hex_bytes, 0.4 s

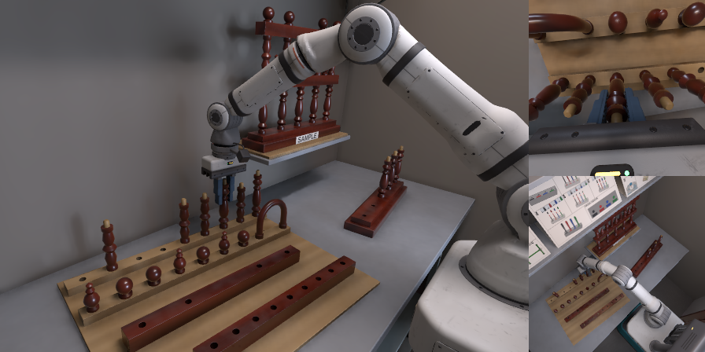R -88 379 813, 0 100 0, -74 0 -67, 24. Base. Camera 494, 2 36 93, 100 -6 0

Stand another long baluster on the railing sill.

807801728800800800FFF800800800
